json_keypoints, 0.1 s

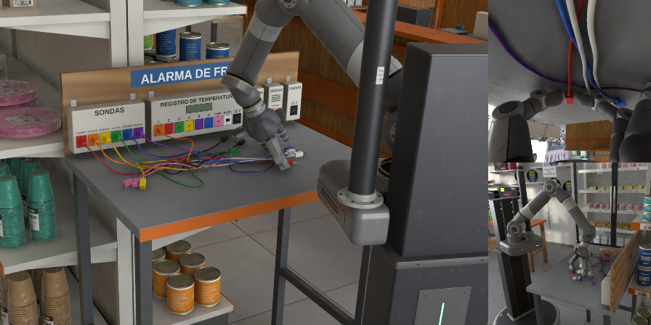R 524 149 7, -1 -50 -87, 99 -11 5, 22, tips 0 -24 158, 30 127 155, 0 22 160, -30 125 157. Camera -1175 636 687, 91 -20 -36, -20 -98 4
{"arm": {"points": [525.7, 208.4, 111.0, 503.3, 151.0, 5.9, 545.0, 146.2, 8.0], "thumb": [0.0, -23.7, 157.5], "index": [30.3, 126.9, 154.9], "middle": [0.0, 21.6, 159.8], "ring": [-30.3, 124.6, 157.2]}}

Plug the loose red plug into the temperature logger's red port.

{"arm": {"points": [527.0, 208.7, 108.9, 503.3, 151.0, 4.3, 545.0, 146.4, 5.8], "thumb": [0.0, -24.0, 157.7], "index": [30.3, 124.3, 157.0], "middle": [0.0, 22.0, 159.7], "ring": [-30.3, 124.8, 157.0]}}
